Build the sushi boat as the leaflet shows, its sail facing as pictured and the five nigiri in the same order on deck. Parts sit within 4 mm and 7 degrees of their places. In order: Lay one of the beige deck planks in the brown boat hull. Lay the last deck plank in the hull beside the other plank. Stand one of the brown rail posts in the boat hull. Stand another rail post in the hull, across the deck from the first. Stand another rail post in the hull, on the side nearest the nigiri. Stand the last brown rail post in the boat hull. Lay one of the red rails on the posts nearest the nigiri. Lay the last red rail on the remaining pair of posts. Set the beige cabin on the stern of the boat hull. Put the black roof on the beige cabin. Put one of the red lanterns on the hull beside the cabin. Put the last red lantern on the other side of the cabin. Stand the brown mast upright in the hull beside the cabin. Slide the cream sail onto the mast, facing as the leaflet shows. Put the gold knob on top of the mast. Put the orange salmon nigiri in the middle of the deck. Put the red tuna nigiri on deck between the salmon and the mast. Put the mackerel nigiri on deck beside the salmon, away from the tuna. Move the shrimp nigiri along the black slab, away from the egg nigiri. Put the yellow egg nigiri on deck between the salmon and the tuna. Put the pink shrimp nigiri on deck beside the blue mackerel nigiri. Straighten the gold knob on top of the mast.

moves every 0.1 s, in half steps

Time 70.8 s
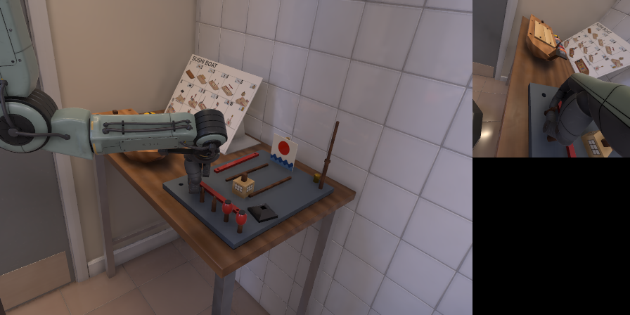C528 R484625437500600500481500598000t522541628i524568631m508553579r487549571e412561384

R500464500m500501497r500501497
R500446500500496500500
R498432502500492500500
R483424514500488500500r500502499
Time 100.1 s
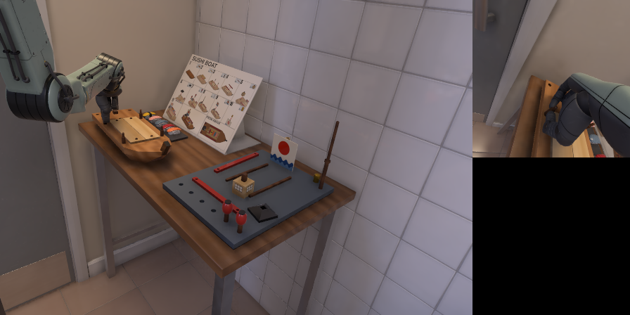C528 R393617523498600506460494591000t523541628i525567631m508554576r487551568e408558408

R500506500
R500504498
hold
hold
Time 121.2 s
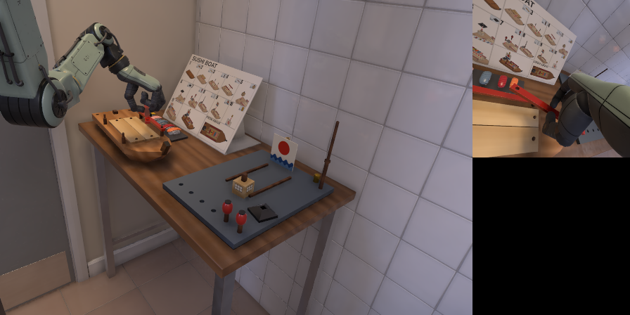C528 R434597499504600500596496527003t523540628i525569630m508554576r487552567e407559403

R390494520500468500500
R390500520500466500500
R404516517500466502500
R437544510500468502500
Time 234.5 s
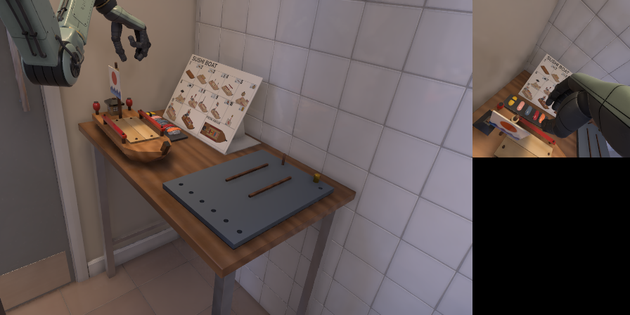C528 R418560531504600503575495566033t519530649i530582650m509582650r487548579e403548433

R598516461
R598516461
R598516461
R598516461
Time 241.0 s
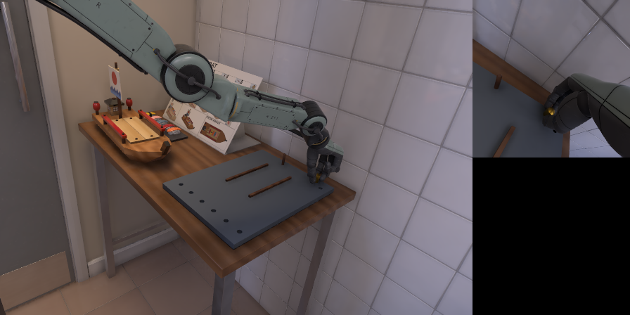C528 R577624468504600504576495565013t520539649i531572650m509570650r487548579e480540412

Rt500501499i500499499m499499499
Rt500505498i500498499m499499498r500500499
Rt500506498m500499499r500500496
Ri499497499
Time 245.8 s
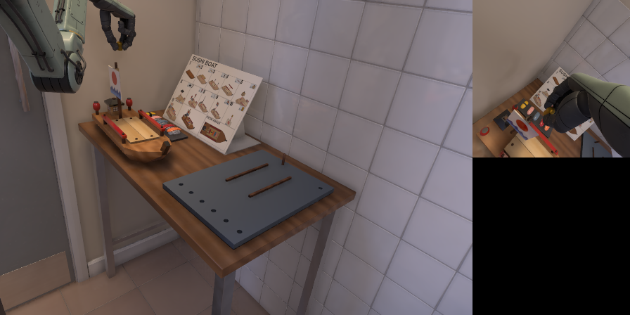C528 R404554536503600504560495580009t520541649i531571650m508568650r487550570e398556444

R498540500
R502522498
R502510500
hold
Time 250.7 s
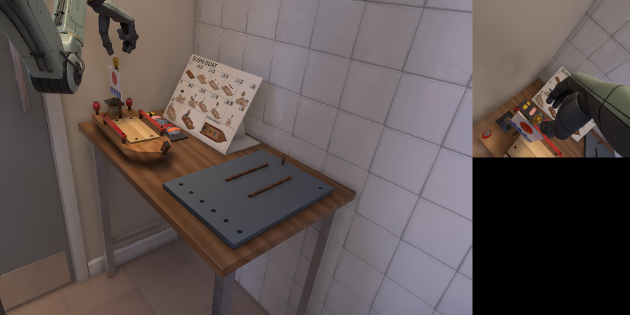C528 R405556538503600504561495579047t520523649i531589650m509589650r487548580e397555444

R574550501500508500500t500490500i500510500m500510500
R576570501500506500500
R574580499500506500500
R572580499500506500500
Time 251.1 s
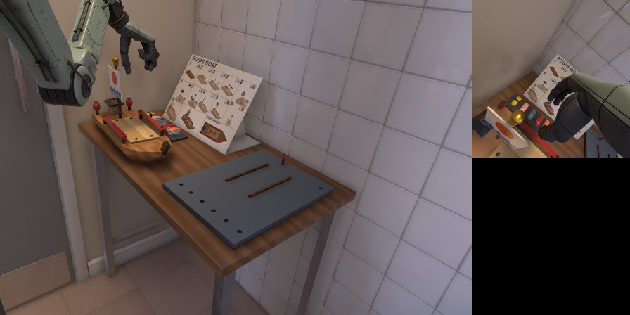C528 R422572538503600503565496576063t519515649i531597650m509597650r487548580e405560438

R572578499500506500500
R574578499502506500500
R574578499502508500500
R572578499502508500500
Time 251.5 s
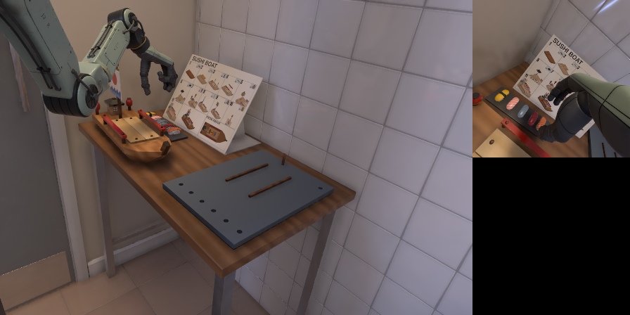C528 R439589538502600503569496572063t519515649i531597650m509597650r487548580e411564432

R572580499500506498500
R566582498500506498500
R548584501502506500500
R528582501502506500500
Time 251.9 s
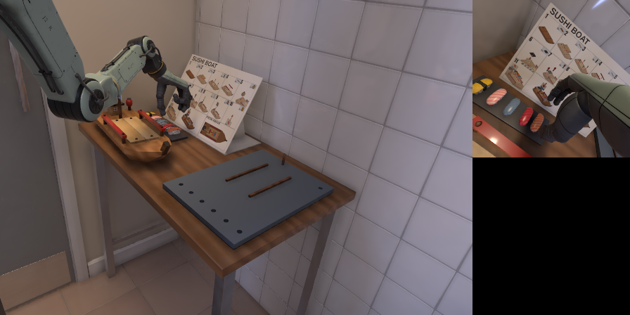C528 R451608538502600503572497569063t519515649i531597650m509597650r487548580e416565429

R510564499
R502542500
R498520500
R498506500
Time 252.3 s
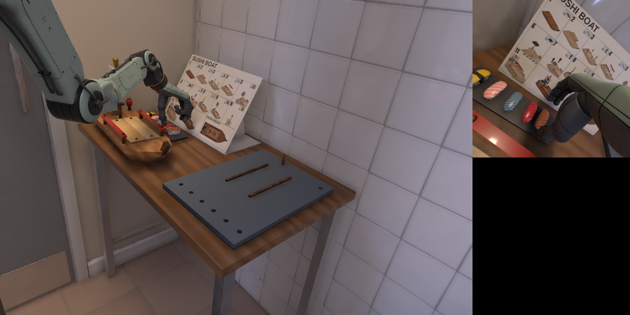C528 R452616538503600503573496568063t519515649i531597650m509597650r487548580e416566428

R500500500
hold
hold
R500500498500506498500
R502498498500512498500
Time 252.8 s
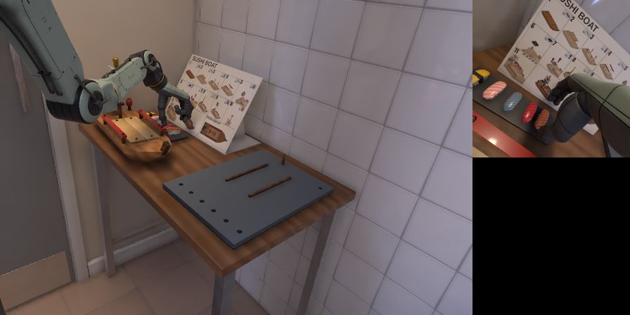C528 R452616537503600503574495567063t519515649i531597650m509597650r487548580e415566428

R502498498500512500500
R502500498500510500500
hold
R500500500500502500500
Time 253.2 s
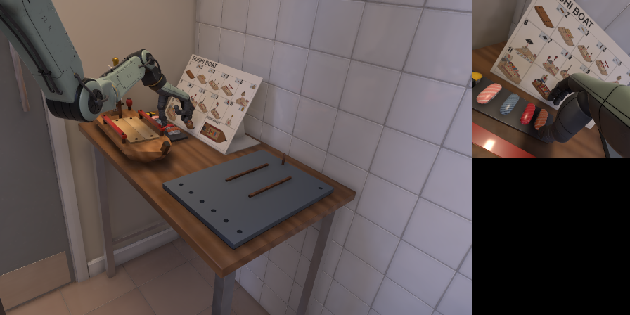C528 R453616537504600503579495561063t519515649i531597650m509597650r487548580e415565429

hold
hold
R500514498500504500500
R500526498500506500500
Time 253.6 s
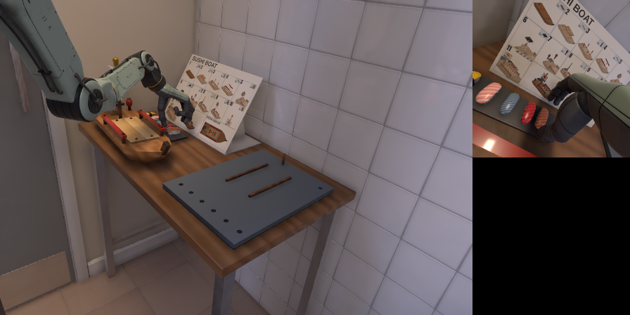C528 R453618537504600503580495560063t519515649i531597650m509597650r487548580e415565429

R500528500
R500526500
R500522500
R500518500
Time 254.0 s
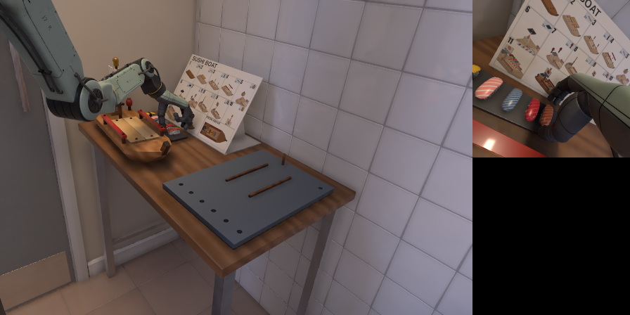C528 R453624537504600503581495559063t519515649i531597650m509597650r487548580e415565429

R500512500
R500506500
hold
R500502498
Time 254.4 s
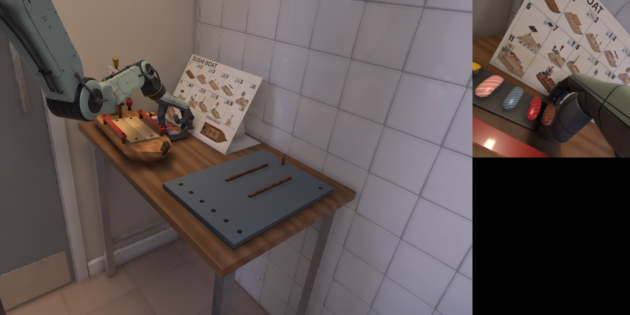C528 R453625537504600503581495559063t519515649i531597650m509597650r487548580e415565429

Rt500504500i500498500m499498500
Rt500507500i500495500m499495500
Rm500495500
Rt500505500i500494500m500495500
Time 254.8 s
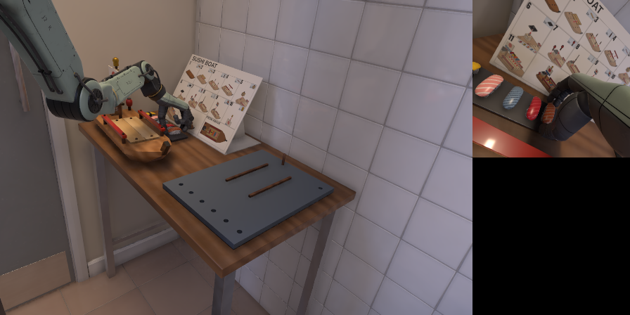C528 R453625537504600503581495559053t520520649i531593650m508593650r487548580e415565429

Rt500499500i500498500m500499500
Rt500503499i500498499m500498499r500500499
Rt500504499m500499499r500500497
Rt500505499m500498499r500500496
Ri500498500m500498500
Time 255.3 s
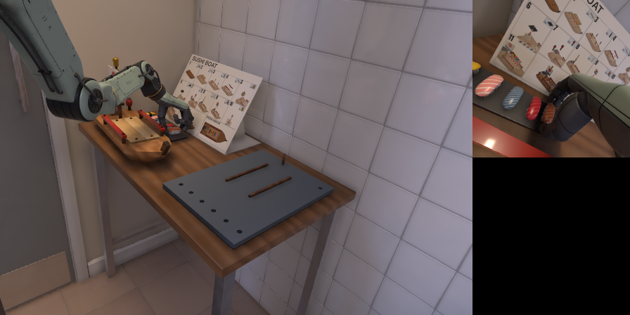C528 R453625537504600503581495559052t520521648i531592650m508592650r487548577e415565429

Rr500501497
hold
R500496500
R500480500
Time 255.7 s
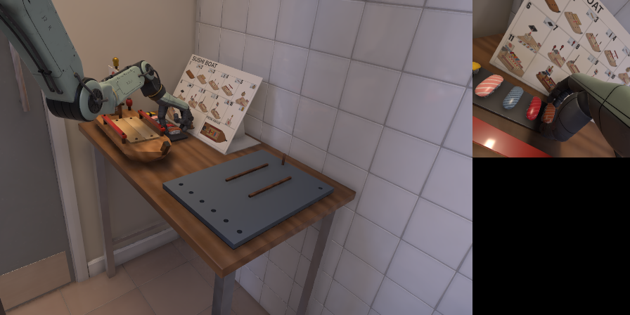C528 R453625537504600503581495559051t519522648i531592650m508592650r487549574e415565429

R500460500
R496434498
R489418493500498500500
R466426475
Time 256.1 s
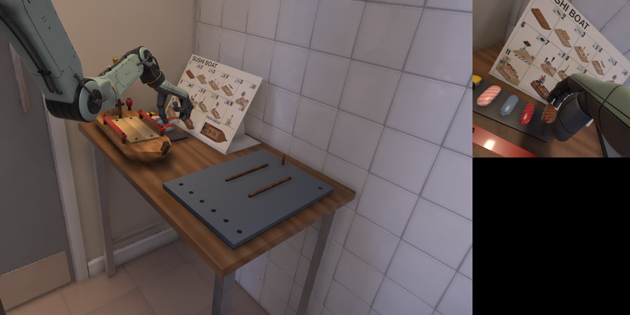C528 R451611536504600504580495559050t519522648i531591650m508591650r487549574e414565428

R442444456498498500500
R425464447498496500500
R417480442
R415488440
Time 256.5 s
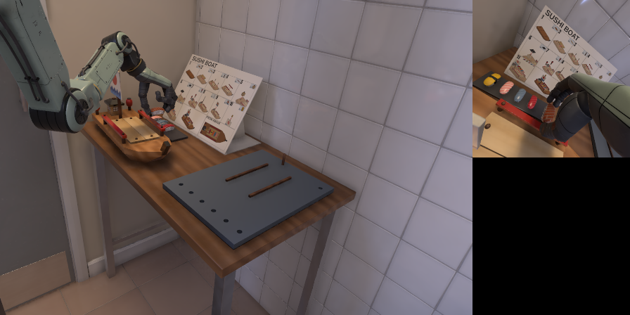C528 R436602525504600504579494561050t519522648i531591650m508591650r487549574e409570419

R419494442498498502500
R434512451
R451528465498498502500
R474534481
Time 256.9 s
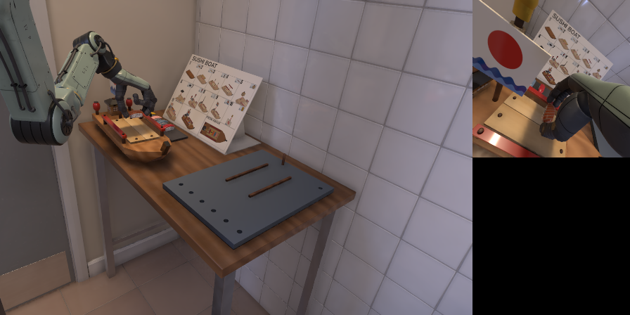C528 R421604515504600503578495562050t519522648i531591650m508591650r487549574e405573409

R492534495
R500522500
hold
hold
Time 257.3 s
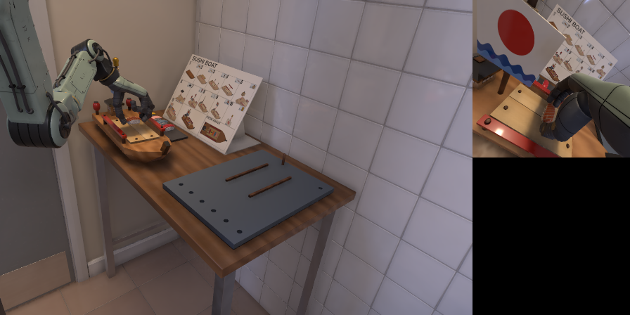C528 R420609514503600503578496562050t519522648i531591650m508591650r487549574e405573407

hold
R500512498
R500522498500502500500
R500520500t501503500i500498500m500498499r500500499
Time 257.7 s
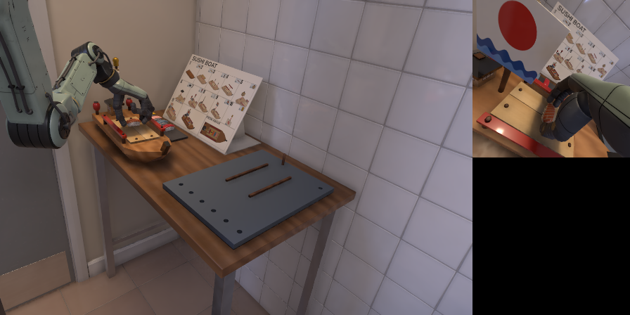C528 R420611514503600503579496562050t519522648i531591650m508591650r487549574e405574407

R498510500
R500506500
hold
R500500500
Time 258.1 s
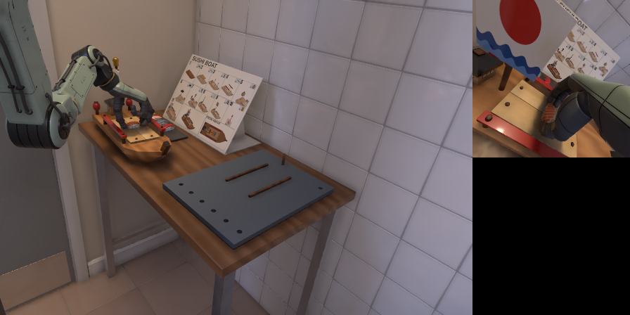C528 R420613514503600503579496561049t520522648i531591650m508590649r487549573e405574406

hold
hold
Rm500499500
Rt500501500i500499500
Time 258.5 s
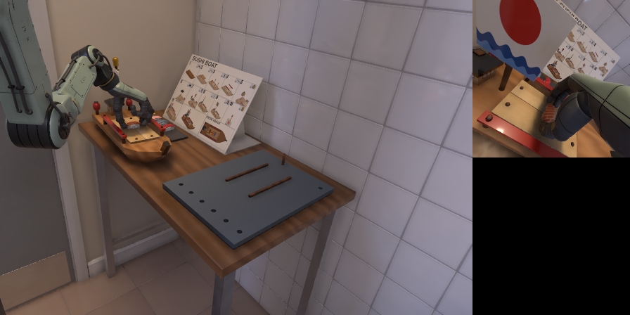C528 R420613514503600503579496561049t520523648i531591650m508590649r487549573e405574406

Rt500499500i500501500m500501500
hold
Rt500499500i500501500m500501500
Rt500499500i500502500m500502500
